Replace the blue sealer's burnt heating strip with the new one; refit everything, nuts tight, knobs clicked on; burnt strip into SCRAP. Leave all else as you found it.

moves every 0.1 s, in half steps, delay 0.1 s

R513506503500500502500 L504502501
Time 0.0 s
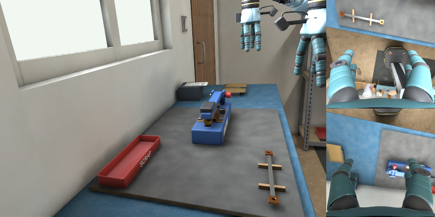C518 R580517479500600500482500402112t519434631i519566631m481566631r481434631e652493489 L582528377500600500518500598112t519566631i519434631m481434631r481566631e647490337

R513508503
Re500498510
R513508503499500502500e497488513
Re499482515 Le487488507
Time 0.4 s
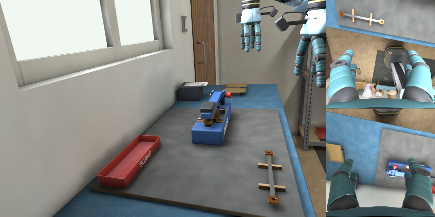C518 R580518479500600500482500402112t519434631i519566631m481566631r481434631e653491490 L582528377500600500518500598112t519566631i519434631m481434631r481566631e647490337

R511504502e497480513 Le487484505
Re495476514 Le486480503
R507504502e493474512 Le486478501
Re493470512 L504504501e486474501
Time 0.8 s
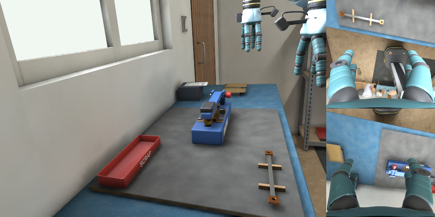C518 R580518478499600500482500402112t519434631i519566631m481566631r481434631e655484494 L582528377500600500518500598112t519566631i519434631m481434631r481566631e647488336

R507504502e491468513 Le486470501
R507502502e491466513 Le484468502
Re488466511 Le484466502
Re485466508 Le484466502
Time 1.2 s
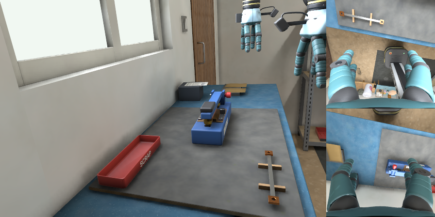C518 R580518479499600500482500402112t519434631i519566631m481566631r481434631e656476498 L582528377500600500518500598112t519566631i519434631m481434631r481566631e647483334

R504502501e485468508 Le482464502
R504502501e483468506 Le483464504
Re483468506 Le483462504
Re483468504 Le483462506
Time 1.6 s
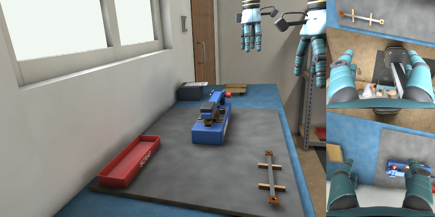C518 R580518478499600500482500402112t519434631i519566631m481566631r481434631e657467501 L582528377500600500518500598112t519566631i519434631m481434631r481566631e646476332

Re482470502 L504500501e481462507
Re482474502 Le482464509
Re480478501 Le482466509
Re482484500 Le482470511
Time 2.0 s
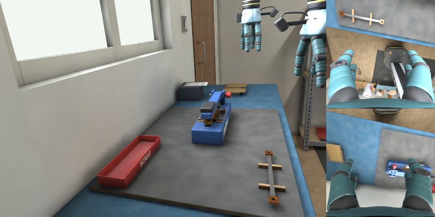C518 R580518479499600500482500402112t519434631i519566631m481566631r481434631e656458503 L582528377500600500518500598112t519566631i519434631m481434631r481566631e646470330

R505500503e481488498 Le482474511
Re481492496 Le482478513
Re483496496 L504498501e482482513
Le484486512
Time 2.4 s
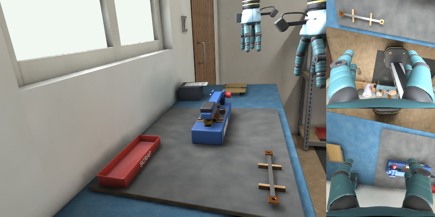C518 R580518479499600500482500402112t519434631i519566631m481566631r481434631e655453504 L582528377500600500518500598112t519566631i519434631m481434631r481566631e645465330

hold
hold
hold
hold
B504505494
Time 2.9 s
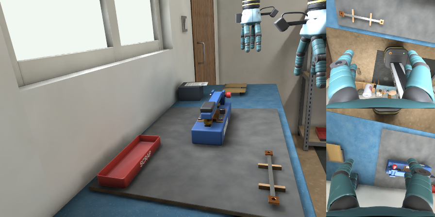C518 R580518479499600500482500402112t519434631i519566631m481566631r481434631e655451504 L582528377500600500518500598112t519566631i519434631m481434631r481566631e644463330

B512513483
R502500500 B521523469
B530532458
B537539449
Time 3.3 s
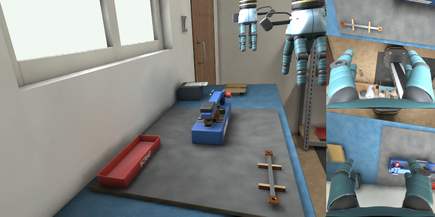C518 R577518482499600500476499403112t519434631i519566631m481566631r481434631e653451502 L572527381500600500524500597112t519566631i519434631m481434631r481566631e634463329

R501502498 B542543443
B544544439
B544544439
L506498501 B542542442
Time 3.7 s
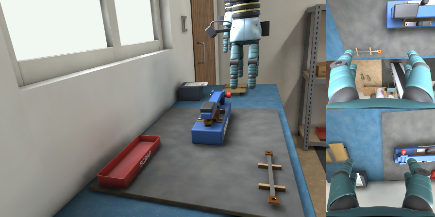C518 R565518490499600500460500409112t519434631i519566631m481566631r481434631e645451498 L543528392500600500541500591112t519566631i519434631m481434631r481566631e598463330

B537539448
B530532457
B522524468
R513498501500500502500 B514514480
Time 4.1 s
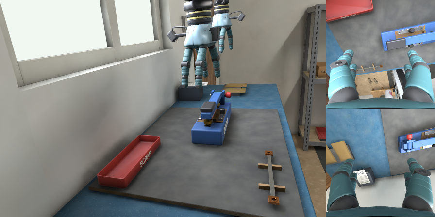C518 R557518499499600500447500415112t519434631i519566631m481566631r481434631e638451495 L521528405500600500554500584112t519566631i519434631m481434631r481566631e565463336

hold
hold
hold
hold
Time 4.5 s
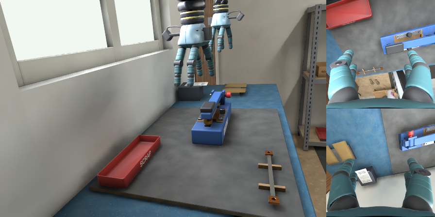C518 R558517501498600501445499417112t519434631i519566631m481566631r481434631e637451495 L520527407500600500556500583112t519566631i519434631m481434631r481566631e557462340

hold
hold
hold
hold
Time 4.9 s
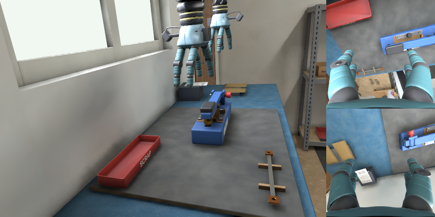C518 R557518501499600501445500417112t519434631i519566631m481566631r481434631e636451495 L519528407500600500555500583112t519566631i519434631m481434631r481566631e557463340

hold
hold
hold
R504498499t500508500i500492500m500492500r500508500 L504492499t500492500i500508500m500508500r500492500
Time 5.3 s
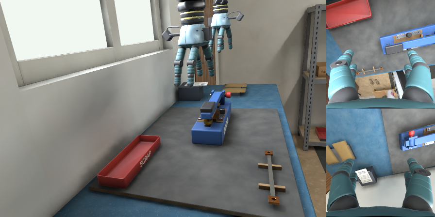C518 R557518501498600500445500417112t519434631i519566631m481566631r481434631e636451495 L519528407500600500555500583112t519566631i519434631m481434631r481566631e557463340

R507498496t500512500i500488500m500488500r500512500e486518503 L504484501500502500500t500488500i500512500m500512500r500488500e494508508
R508510473500496500500t500511500i500489500m500489500r500511500e487520507 L506488501500514500500t500489500i500512500m500512500r500488500e489518505
R510528446500490500500t500511499i500490499m500490499r500511499e486526512 L509498502500528500500t500489500i500511500m500511500r500489500e486526503
R510552421500486500500t500511500i500489500m500489500r500511500e481536515 L511508502500538500500t500489500i500511500m500511500r500489500e484532502
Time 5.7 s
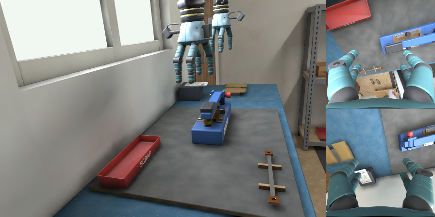C518 R558518499499600501446500416092t519446631i519555632m481555632r481445632e637452496 L519526407500600500559500581093t519554631i519446631m481446631r481555631e557464339

R510570407500484500500t500511500i500489500m500489500r500511500e473546515 L511514502500542500500t500489500i500511500m500511500r500489500e484534502
R511582401498484499500t500512500i500488500m500488500r500512500e466546502 L511518502500544500500t500489500i500511500m500511500r500489500e484532504
R511588401498484499500t500512500i500489500m500489500r500511500e458540488 L511518502500544500500t500489500i500511500m500511500r500489500e489524505
R511588401498482500500t500512500i500489500m500489500r500511500 L511518502500544500500t500489500i500511500m500511500r500489500
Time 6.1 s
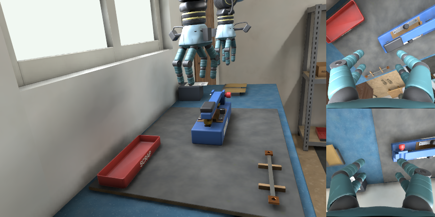C518 R559531483499600501454500411065t519461631i519542631m481542631r481458631e635456499 L521528408500600500578500563066t519540631i519458631m481458631r481542631e555469338

R511588401500482500500t500510500i500488500m500488500r500512500 L511518502500544500500t500495500i500510500m500510500r500490500
R511580409498484500500t500505500i500490500m500490500r500506500 L513518501500544500500t500496500i500505500m500505500r500495500
R510568423498488500500t500503500i500495500m500495500r500505500 L513518501500544500500t500497499i500503499m500503499r500497499
R507544451498492500500t500503499i500496499m500496499r500504499 L511518502500544500500t500490498i500513497m500513497r500487497
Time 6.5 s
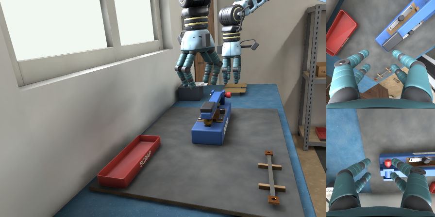C518 R560545466500600501463500407042t519471631i519530631m481530631r481469631e628460494 L522532408500600500592500540049t519532631i519467632m481467632r481533631e554471338

R506522476t500510498i500488497m500488497r500514497 L511518503500544500500t500499500i500501500m500501500r500499500
Rt500503499i500495499m500495499r500504499 L511518503500544500500
Rt500498500i500501500m500501500r500499500 L511518503500544500500
Rt500495501i500505501m500505501 L511516502500544502500t500502500
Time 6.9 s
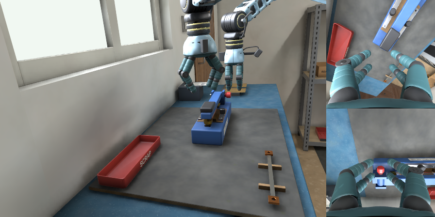C518 R560550461500600500466500406029t519477630i519522630m481522630r481477630e626463491 L523535408500600500599500514043t519530631i519471631m481471631r481529631e554473338

Rr500497501 L511518502500542500500
L511518502500542500500
L511518502500544500500e496502509
L511518502500544500500
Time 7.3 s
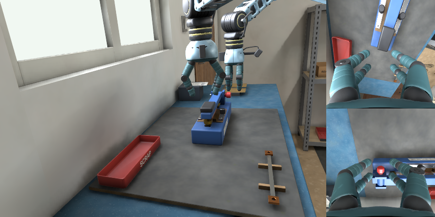C518 R560550461500600500466500406038t519473631i519527631m481527631r481473631e626463492 L524538409500600500599500488046t519531631i519469631m481469631r481531631e554475337

L511516502500542500500
L509510502500528500500
hold
hold
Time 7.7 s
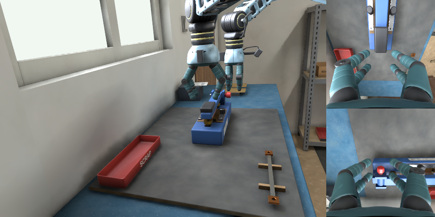C518 R560549461500600500466500406038t519473631i519527631m481527631r481473631e626463492 L525541409500600500594500466046t519531631i519469631m481469631r481531631e553475338

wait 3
R506500501 L506500501
R507500502 L508500500
hold
hold
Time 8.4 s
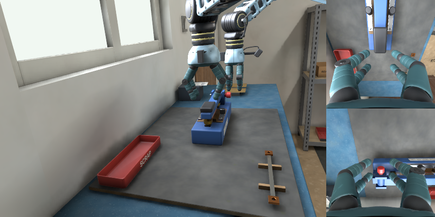C518 R561550462500600500466500406038t519473631i519527631m481527631r481473631e626463492 L526541409500600500594500466046t519531631i519469631m481469631r481531631e553475338

hold
R504514499
R502530500
R500542500500498500500
R500542500
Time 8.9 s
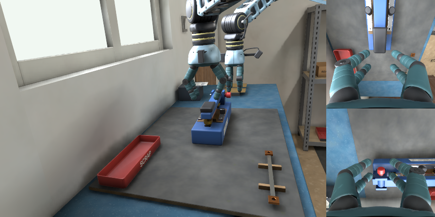C518 R561553462500600500466500406038t519473631i519527631m481527631r481473631e625465492 L526541409500600500594500466046t519531631i519469631m481469631r481531631e553475337

R502528500
hold
hold
hold
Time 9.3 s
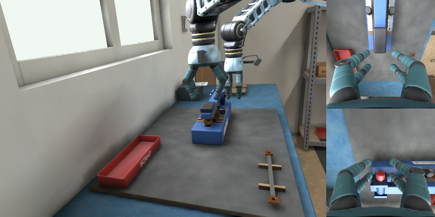C518 R560557461500600500466500406038t519473631i519527631m481527631r481473631e624467491 L526541409500600500594500466046t519531631i519469631m481469631r481531631e553475337

hold
Rt500490500i500509500m500491500r500507500
Ri500510500m500483497r500516498
Rm500483497r500517497
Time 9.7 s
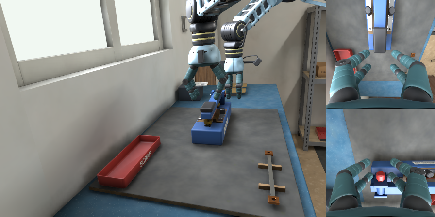C518 R560557461500600500466500406046t519468631i519531631m481523631r481476631e624466491 L526541409500600500594500466046t519531631i519469631m481469631r481531631e553475337

Rm500484496r500517496
Rm500484495r500518494
Rm500483494r500518493
Rr500518493
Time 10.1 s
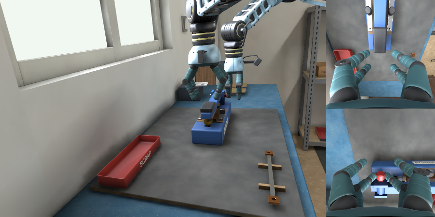C518 R560557461500600500466500406057t519463631i519536631m481516630r481484631e624466491 L526541409500600500594500466046t519531631i519469631m481469631r481531631e553475337

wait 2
R517502496
R533502490
R553502483
R567500478
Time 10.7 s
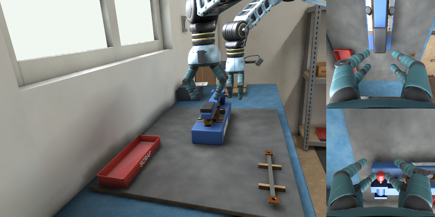C518 R562557461500600500466500406057t519463631i519537631m481516631r481484631e624465492 L526541409500600500594500466046t519531631i519469631m481469631r481531631e553475337

R574500474
R573494478 L505500503
R556468501 L512510524
R535440533 L520522549
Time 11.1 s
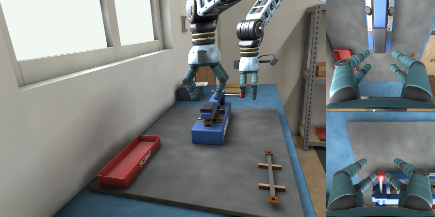C518 R574557457499600500466500406057t519463631i519537631m481516631r481484631e628459493 L526541409500600500594500466046t519531631i519469631m481469631r481531631e553475338

R522438573 L528534573
R520454606 L534542590
R523470626 L538546598
R524476632e555520567 L539546600e484508603
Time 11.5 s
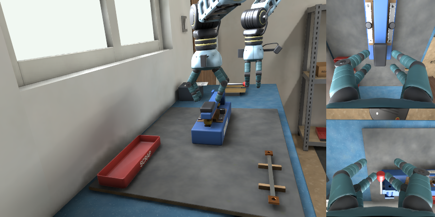C518 R578548467499600500466500406057t519463631i519537631m481516631r481484631e638454500 L530546420500600499594499466046t519531631i519469631m481469631r481531631e550475348

R524478632e557540575 L533546585e489512591
R523480630e558558577 L526542564
R524484622e551560566 L517530537
R522486606e538544544 L510516516502502501500
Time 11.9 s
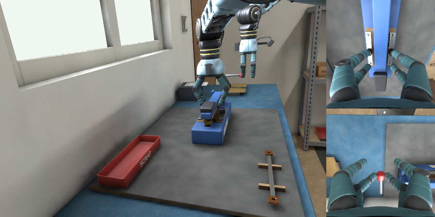C518 R581544489500600499467499406057t519463631i519537631m481516631r481484631e650459514 L535554435500600499594499466046t519531631i519469631m481469631r481531631e548476363

R515490570 L505504503
hold
hold
R503500503
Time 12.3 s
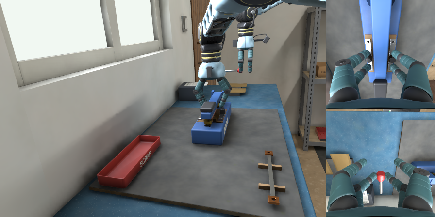C518 R584542503500600499466499406057t519463631i519537631m481516631r481484631e657464520 L536556437500600500594500465046t519531631i519469631m481469631r481531631e548476365

hold
Lt500494500i500506500m500506500r500494500
Lt500488500i500512500m500512500r500488500
Lt500488500i500513500m500513500r500488500
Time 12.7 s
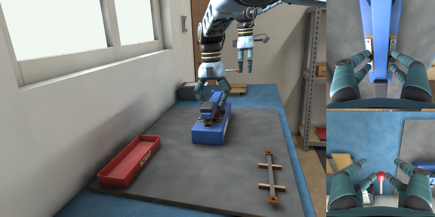C518 R584542504500600500466500406057t519463631i519537631m481516631r481484631e657464520 L535556437500600500594500465040t519528631i519471631m481471631r481529631e548476365

Lt500497499i500506498m500506498r500494498
Lt500490496i500517493m500517493r500483493
Lt500480491i500530485m500530485r500470485
L504496501t500475489i500536480m500536480r500463480
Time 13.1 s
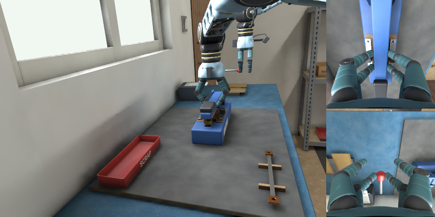C518 R584542504500600500466500406057t519463631i519537631m481516631r481484631e657464520 L535556437500600500594500465025t519521630i519480630m481480630r481521630e548476365

L504478501
L504458501t500477490r500465481
L504442499
L500436500
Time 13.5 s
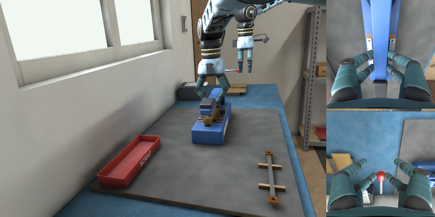C518 R584542504500600500466500406057t519463631i519537631m481516631r481484631e657464520 L535552437500600500594500465023t519520630i519480630m481480630r481520630e548475364

L480450509
L453472520
L429500528
L413520533
